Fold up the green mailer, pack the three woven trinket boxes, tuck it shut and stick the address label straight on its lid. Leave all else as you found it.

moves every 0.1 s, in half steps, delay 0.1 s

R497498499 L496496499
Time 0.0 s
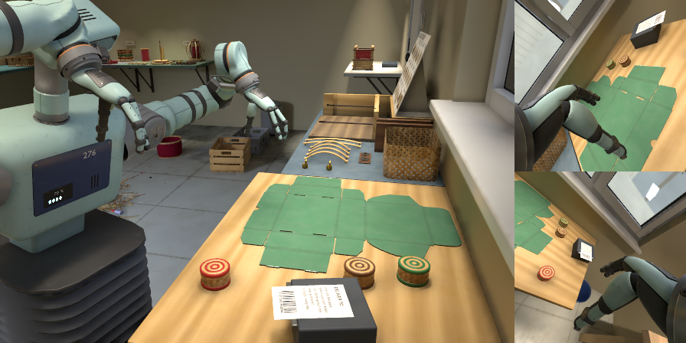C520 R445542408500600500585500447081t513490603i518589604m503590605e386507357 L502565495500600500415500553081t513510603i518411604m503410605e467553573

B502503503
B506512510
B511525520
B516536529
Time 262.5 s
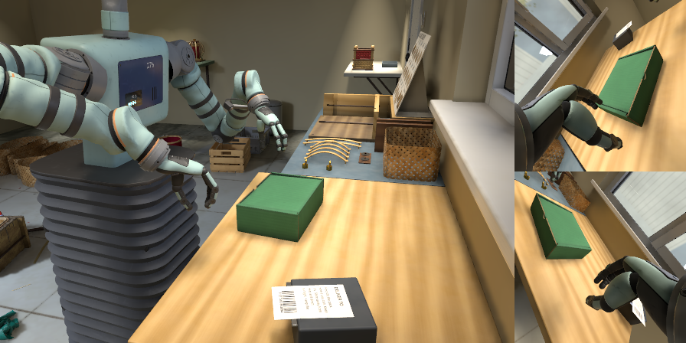C520 R469583435516599502598483513024t513521604i518558605m503557605e386509393 L508583528509599488439515578066t513500605i518422605m504422605e468590603

B525520500
B533527500
B534529500
B530525500
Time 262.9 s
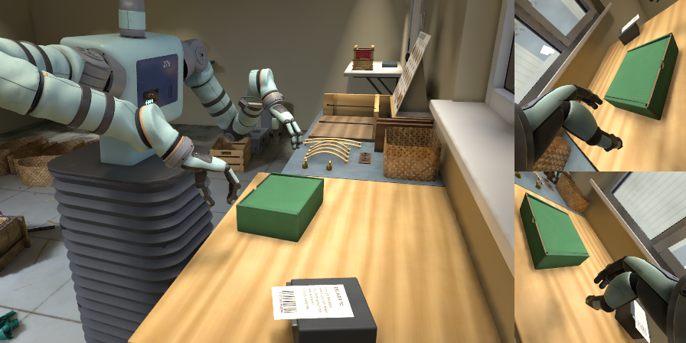C520 R483583440516599502598483513024t513521604i518558605m503557605e398509397 L522583532509599488439515578066t513500605i518422605m504422605e479590607

B520516500
hold
hold
hold
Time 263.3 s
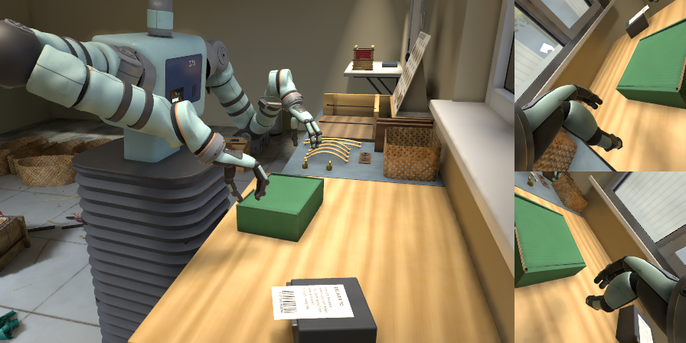C520 R492583444516599501598484513024t513521604i518558605m503557605e408508401 L531584536509599487439515578066t513500605i518422605m504422605e490590611

hold
hold
hold
hold
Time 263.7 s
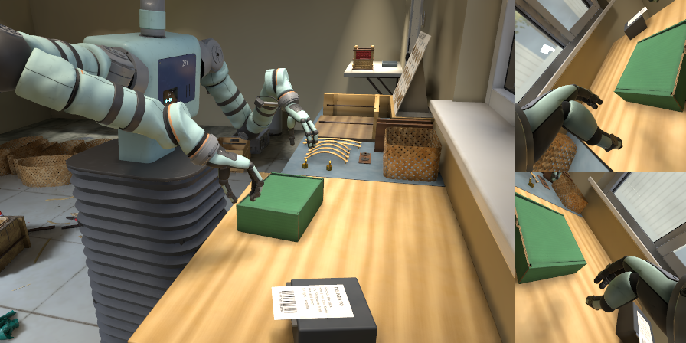C520 R491583443516599502598484513024t513521604i518558605m503557605e408509400 L530584535509599488439515578066t513500605i518422605m504422605e490590610

hold
hold
hold
hold
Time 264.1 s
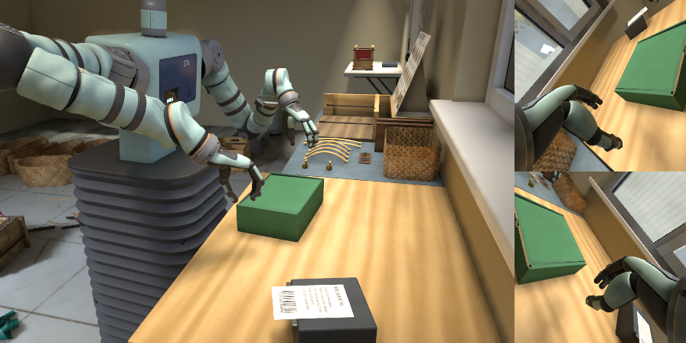C520 R491583443517599502598483513024t513521604i518558605m503557605e408509401 L530583535509599488439515578066t513500605i518422605m504422605e490590611

Re497510499
Re493518498
Re489522497
hold
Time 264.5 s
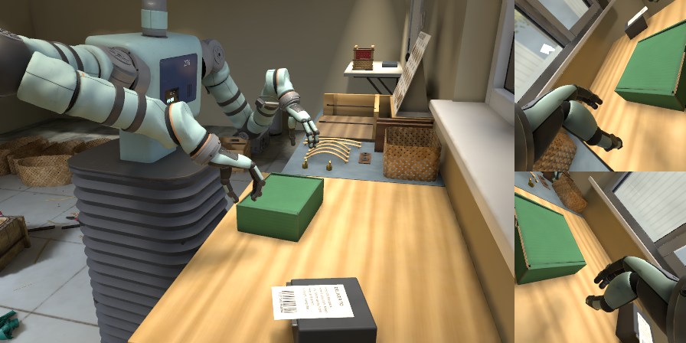C520 R491583443516599502598484513024t513521604i518558605m503557605e407511400 L530583535509599488439515578066t513500605i518422605m504422605e490590611

Re491524499
Re487532498
Re487530498
Re489530499
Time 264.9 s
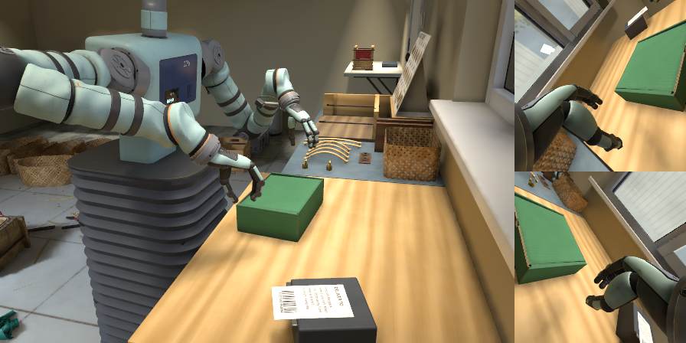C520 R491583443516599502598484513024t513521604i518558605m503557605e405516400 L530583535509599488439515578066t513500605i518422605m504422605e490591610

Re485540500
R498498492501500496500e479534500 L498496494501502502500t500497500i500503500m500504500
R496498455505500484500 L498488467499510509500t500491500i500508500m500509500
R496500422508500472500 L496480440499516515500t500488500i500511500m500512500
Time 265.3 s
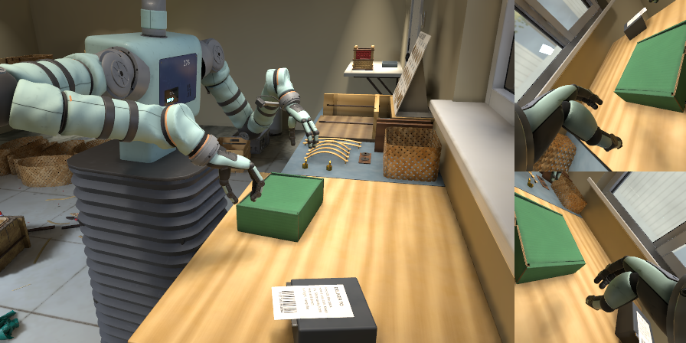C520 R491583441519598503597481513024t513521604i518558605m503557605e401522400 L530583534507599488440514579063t513499605i518423606m504424605e491590610

R493504412502502468500 L495478432497516516500t500497500i500501500m500501500
R491506413498506467500 L495478432495516512500t500501500i500501500m500501500e545488442
R489504411498510467500 L495476430495516512500t500497500i500504500m500503500e540486439
R489504405500508466500 L494478435496516514500t500496500i500504500e536482442
